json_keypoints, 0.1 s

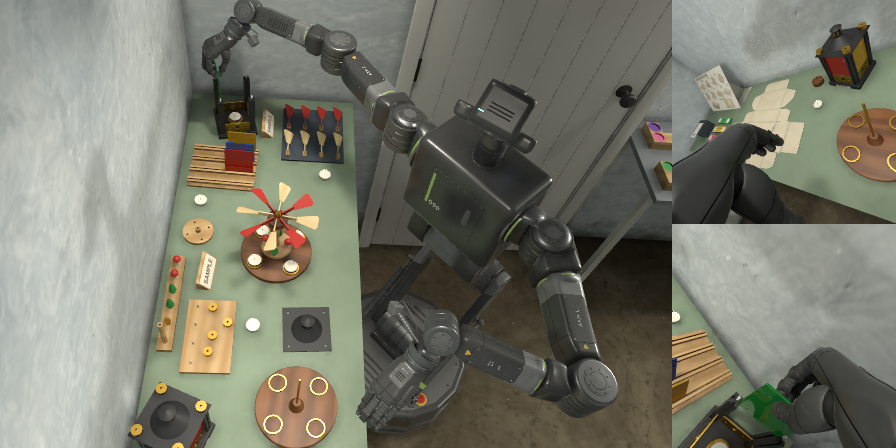R 142 -858 241, 3 0 -100, 94 -33 3, 0, tips 15 41 124, 21 55 125, 5 54 125, -12 52 122, -27 51 109. L 483 203 287, 0 0 -100, -100 0 0, 96, tips 15 12 123, 21 -106 124, 4 -106 125, -13 -107 122, -28 -104 102. Base. Camera 939 374 1521, -45 -37 -81, -74 67 10
{"right": {"points": [138.9, -857.5, 360.9, 133.0, -854.7, 240.6, 151.9, -861.3, 241.2], "thumb": [15.0, 40.9, 124.2], "index": [20.8, 54.6, 125.3], "middle": [4.7, 53.9, 124.8], "ring": [-12.4, 51.5, 121.5], "little": [-27.0, 50.7, 109.3]}, "left": {"points": [483.6, 202.9, 406.8, 425.5, 202.9, 286.9, 541.5, 203.0, 286.8], "thumb": [15.1, 12.0, 123.1], "index": [21.1, -105.7, 124.2], "middle": [4.0, -106.2, 125.3], "ring": [-12.5, -106.9, 121.5], "little": [-28.1, -104.4, 102.2]}, "base": [0.0, 0.0, 0.000]}

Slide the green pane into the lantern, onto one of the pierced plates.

{"right": {"points": [138.7, -857.6, 359.0, 132.8, -854.8, 238.7, 151.7, -861.4, 239.3], "thumb": [14.5, 53.5, 119.5], "index": [19.9, 45.4, 121.7], "middle": [4.0, 51.0, 123.4], "ring": [-11.9, 50.0, 121.0], "little": [-27.7, 50.3, 108.8]}, "left": {"points": [483.5, 202.8, 406.8, 425.4, 203.0, 286.9, 541.4, 203.0, 286.8]}, "base": [0.1, 0.1, 0.000]}
